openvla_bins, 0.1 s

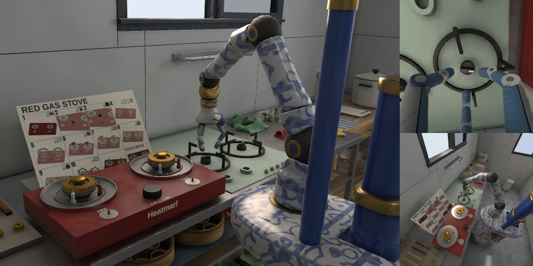R 27 45 1465, -3 95 31, -100 -2 -4, 53, tips 0 -35 147, 30 17 146, -30 17 146. Base. Camera 576, 4 -95 -31

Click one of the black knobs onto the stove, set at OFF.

127 131 128 128 128 128 95 128 128 128 128 128 128 128 128 128 128 128 128
